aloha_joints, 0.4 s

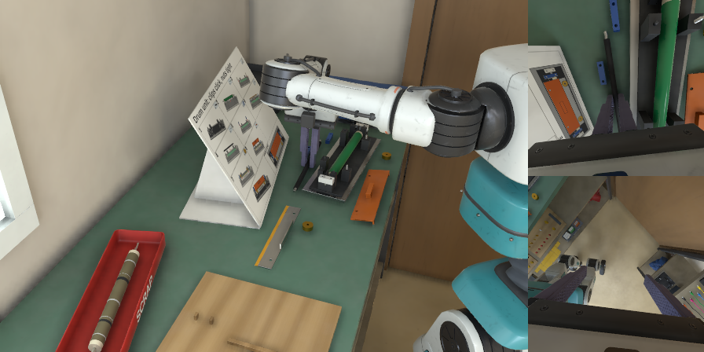R joints -2 114 35 121 -52 103 -136, 290 -331 321, 0 0 -100, 0 -100 0, 128. L joints 90 46 -106 83 92 -74 2, 522 293 16, 0 0 -100, -57 -82 0, 12. Torso joints 362. Base. Camera -620 752 782, 80 -24 -55, -28 -96 1
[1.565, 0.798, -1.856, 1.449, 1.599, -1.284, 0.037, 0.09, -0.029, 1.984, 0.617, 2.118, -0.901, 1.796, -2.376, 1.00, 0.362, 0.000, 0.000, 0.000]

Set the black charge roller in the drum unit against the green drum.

[1.589, 0.808, -1.844, 1.464, 1.608, -1.315, 0.039, 0.00, -0.028, 1.983, 0.616, 2.119, -0.901, 1.796, -2.375, 1.00, 0.362, 0.000, 0.000, 0.000]
